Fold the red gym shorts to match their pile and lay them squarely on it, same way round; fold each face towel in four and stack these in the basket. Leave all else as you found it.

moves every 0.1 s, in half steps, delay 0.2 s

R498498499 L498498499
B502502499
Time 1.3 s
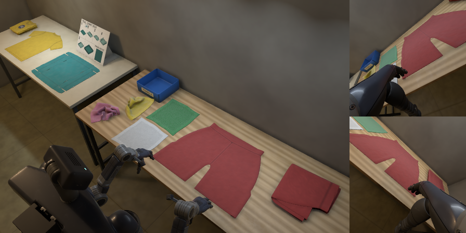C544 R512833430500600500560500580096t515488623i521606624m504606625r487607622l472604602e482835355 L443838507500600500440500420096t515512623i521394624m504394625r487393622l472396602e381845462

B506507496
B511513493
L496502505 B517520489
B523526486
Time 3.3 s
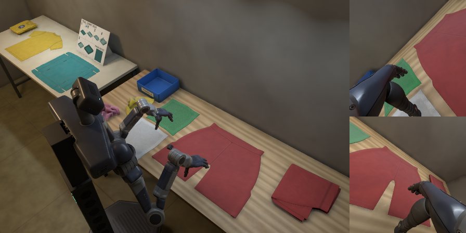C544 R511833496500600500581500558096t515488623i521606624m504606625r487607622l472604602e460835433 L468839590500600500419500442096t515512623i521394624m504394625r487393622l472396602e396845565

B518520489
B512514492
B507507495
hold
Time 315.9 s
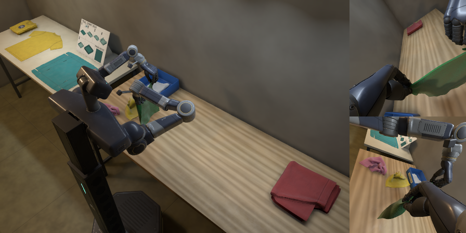C544 R430799593500600501486499599000t515545623i524557627m504542622r487547622l472549610e502757529 L448799643500600499406500535000t514459625i520448626m504448625r488453622l472451609e358784640

R497500492500522500500
R497500492500518500500m501497498
R497500492500516500500
R497500492500514500500t504527486e492502512
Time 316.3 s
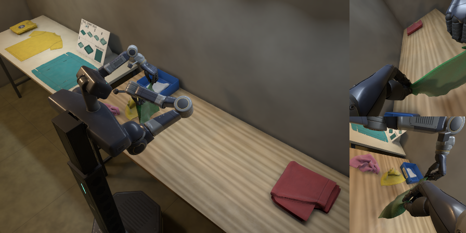C544 R429799592500600501506499600000t515546623i524558628m505542623r487547622l472549610e499753531 L448799643500600499406500535000t514459625i520448626m504448625r488453622l472451609e358784640

hold
hold
hold
hold
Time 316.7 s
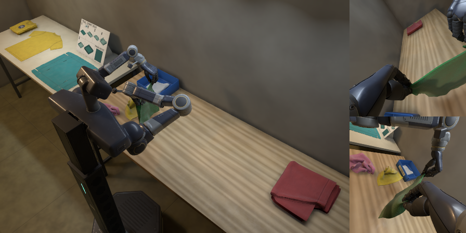C544 R429799592500600501512499599000t517546623i525559628m506543623r487547622l472549610e498753533 L448799643500600499406500535000t514459625i520448626m504448625r488453622l472451609e358784640

hold
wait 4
R503508493 L505508498
R510516493497500501500 L511516496
R514524493 L514522493
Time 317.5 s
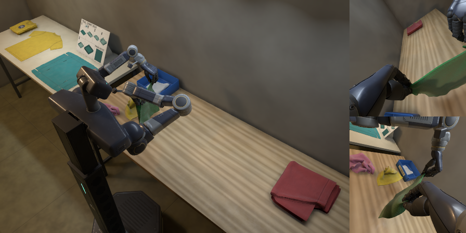C544 R430800592500600501512499599000t517546623i525559628m506543623r487547622l472549610e498754532 L448800642500600499406500535000t514459625i520448626m504448625r488453622l472451609e358784640

R517526492 L517524492
R519528491500500500500 L519526491
R524530491 L522528490e512508499
R526532490 L525532489502500501500
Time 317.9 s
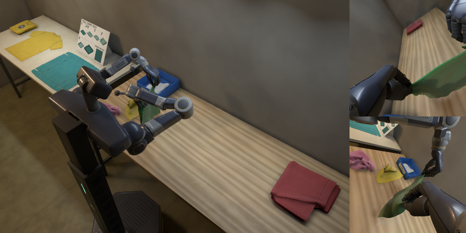C544 R433806591500600500512500599000t517546623i525559628m506543623r487547622l472549610e501758530 L452806641500600499406500535000t514459625i520448626m504447625r488453622l472451609e360787640

R529534489501500503500 L527532488
R531534485 L533532486501500503500
R536534483501500503500 L535532485503500503500
R537534481501500503500e522526451 L536534483
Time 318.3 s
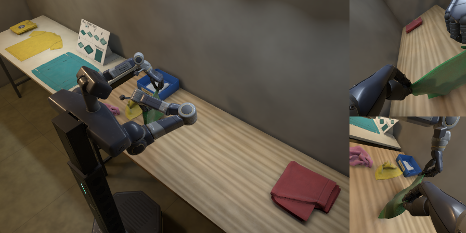C544 R440813589499600501512500599000t517546623i525559628m506543623r487547622l472549610e506764523 L458813639499600500406499535000t514459625i520448626m504447625r488453622l472451609e365789639

R537534481501500503500e518524449 L538534484501500503500
R537534481501500503500e517530446 L538532484501500503500
R539536482501500503500e517530442 L538534484
R539536482501500503500 L538534484502500501500
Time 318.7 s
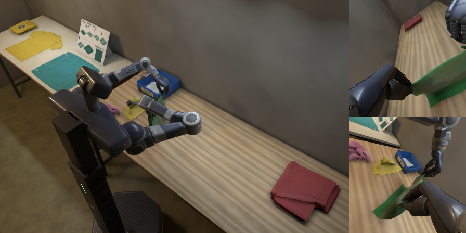C544 R448821586497600501512499599000t517546623i525559628m506543623r487547622l472549610e510770512 L467821636496600501406496535000t514459625i520448626m504447625r488453622l472451609e372791638

R536536483 L535534485
R533536484 L534534487502500501500
R533534484 L533534486
R533532486 L530532487
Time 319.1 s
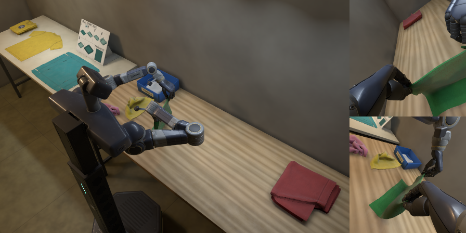C544 R457829583495600502512499599000t517546623i525559628m506543623r487547622l472549610e512776500 L475829633495600502406495535000t514459625i520448626m504447625r488453622l472451609e379794636

R530532487 L529530489
R528530486e499512467 L527528488e526502490
R525528487e499508469 L525526489
R524524491e499508473 L522522490
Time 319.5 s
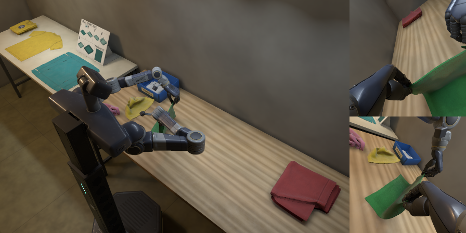C544 R464836580495600502512499599000t517546623i525559628m506543623r487547622l472549610e513780492 L482836630495600502406494535000t514459625i520448626m504447625r488453622l472451609e385796633

R519522491e499508478 L518520493
R517520490 L516518494
R514516493 L513514495
R509508495 L506506496
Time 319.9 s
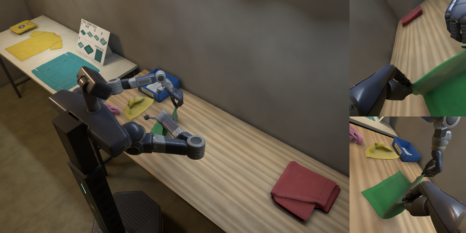C544 R468841579495600502512499599000t517546623i525559628m506543623r487547622l472549610e512782486 L487841628495600502406495535000t514459625i520448626m504447625r488453622l472451609e389797631

L501500498
hold
hold
hold
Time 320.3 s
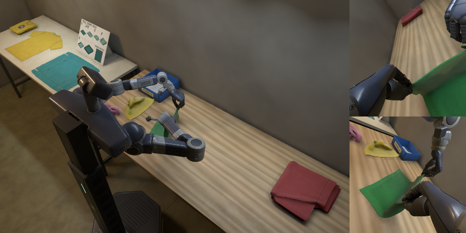C544 R470843578495600502512499599000t517546623i525559628m506543623r487547622l472549610e512783485 L488843628495600502406495535000t514459625i520448626m504447625r488453622l472451609e391797631

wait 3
R488500503499500497500 L487500505499500497500
R476502509498500495500 L476502509498500495500
R468504512497500492500 L470504513497500492500
R466506513497500492500 L467504514497500492500
R460508515497500492500 L465508515496500489500
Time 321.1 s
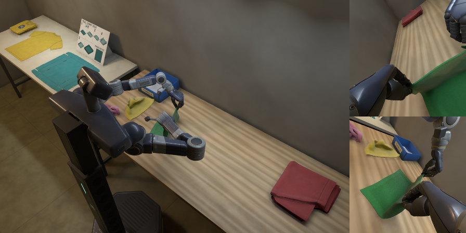C544 R467843579498600501512499599000t517546623i525559628m506543623r487547622l472549610e512784491 L486843629498600501406498535000t514459625i520448626m504447625r488453622l472451609e385800632

R460512515496500489500 L464510517496500489500
R460514517495502487500e490506581 L462514516496500489500e452526500
R457518518495502487500e484506585 L462516516495500487500e451528498
R455524517495500487500e480510583 L461522518494500484500
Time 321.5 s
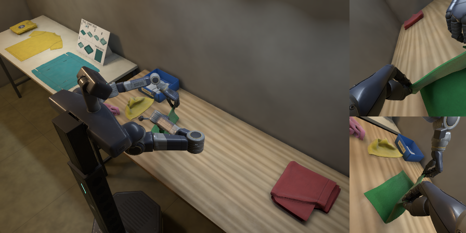C544 R459846583505600498512501599000t517546623i525559628m506543623r487547622l472549610e511786506 L479846632505600498406505534000t514459625i520448626m504447625r488453622l472451609e375806633

R458528516496500485500 L461528518496500485500
R460532517496500485500 L462532516495500487500
R460536515493500486500 L466534513493500486500
R464536512493500486500 L470536513494500484500
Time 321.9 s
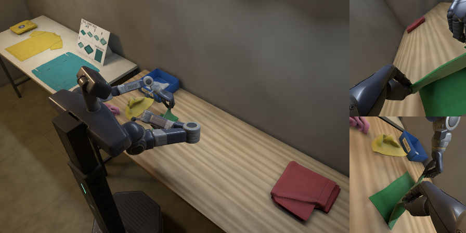C544 R451851587516599495513503599000t517546623i524559628m506543623r487547622l472549610e505789524 L471852636516599495407517534000t514459625i520448626m504448625r488453622l472451609e365815630

R466536511496500485500 L471534511496500485500
R469536510495500487500e459514556 L474532510497500488500
R472534509496500489500e461512548 L478530510496500489500
R477532507496500489500 L481528509496500489500
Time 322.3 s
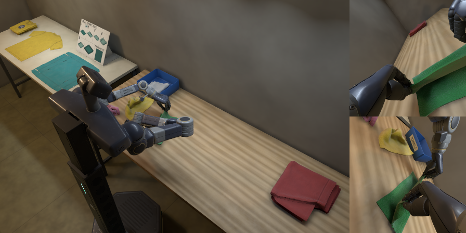C544 R444859590526596491513506599000t517546623i524559628m506543623r487547622l472549610e497794538 L465860639527596491410528533000t514459625i520448626m504448625r488453622l472451609e358824623

R480528506498500490500 L484526506497500492500
R483524503497500492500 L487522505499500493500
R486520502498500495500 L490518502498500495500
R491512500499500497500 L494508499
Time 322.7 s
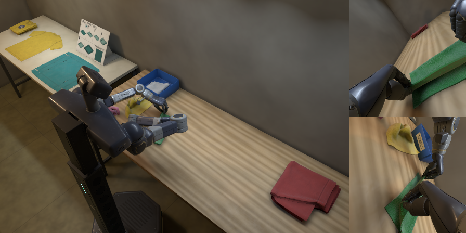C544 R439867592534593488513508599000t517546623i524559628m506543623r487547622l472549610e490797545 L461867641534593488412536532000t514459625i520448626m504448625r488453622l472451609e356829619

hold
L500498500501500498500
hold
hold
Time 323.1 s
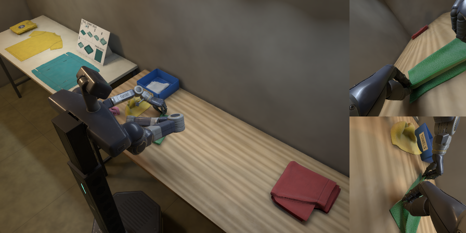C544 R438868593535593488513508599000t517546623i524559628m506543623r487547622l472549610e488798546 L460868641535593487413537532000t514459625i520448626m504448625r488453622l472451609e355830618

Rt502526486r500501500
R501496498t501515492i496484494m498503500r500506500l499505500
Rt499493500i497500499m499515503r499517502l498512501
R500496496t499480501i498509498m499524503r500521500l499521500
Rt500476502i498512499m499525504l500516500
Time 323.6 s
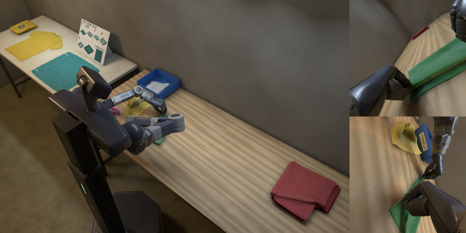C544 R438868593535593488513508599000t516546623i524559628m505543622r487550622l472551610e488798546 L460868641536593487413538532000t514459625i520448626m504448625r488453622l472451609e355830618

Rt499475502i497512498m499522502r501509499l501509499
Rt499490500i497506497m499515500l502505499 L500498496
Rt500499500m499511500
Ri499498497
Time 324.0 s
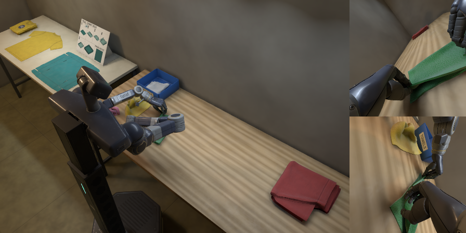C544 R438868592535593487513508599034t515522624i521574626m504568625r487569622l471569610e488798546 L460868641536593488413538532000t514459625i520448626m504448625r488453622l472451609e355830618

Rt500502500i499496499m500505501
Ri500495499m501503501
Ri500495500m501501501
Ri500495501m501499501
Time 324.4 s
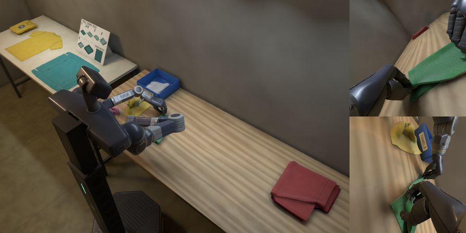C544 R438867592535593487514508599036t515523624i520574624m503576625r487570622l473572609e488798546 L460868641536593487413538532000t514459625i520448626m504448625r488453622l472451609e355830618

Ri500496501m501498501
Ri500496501m501498501
Rm501498500
R499498497m500498500
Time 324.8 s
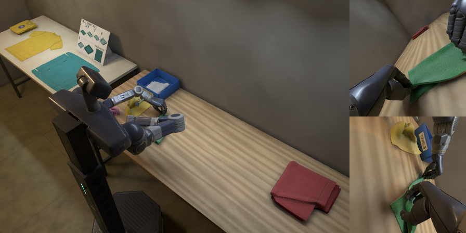C544 R438867592535593488514508599033t515524624i521569625m504573626r487570622l473572609e488798546 L460868641536593487413538532000t514459625i520448626m504448625r488453622l472451609e355830618

R491488496m500498499
R483478494502500505500m500498499
R484472491503500508500i500501500m500498499
R488468488504500511500e513488490
R489466486505500513500i500502501m500498500e520488485
